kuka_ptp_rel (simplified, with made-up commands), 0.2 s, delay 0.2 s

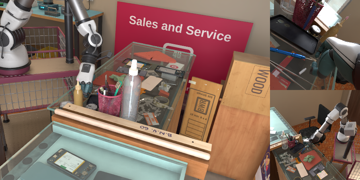R joints -58 28 -16 121 -54 36 123, 707 175 896, 0 0 -100, 84 -54 0, 7, tips 18 31 106, 18 63 108, 6 44 75, -10 40 66. Camera 1604 -86 1441, -77 42 -48, 43 90 10

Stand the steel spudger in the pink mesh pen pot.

GRIP(0.0)
SET_index({index_x 1.0, index_y -0.9, index_z 0.1})
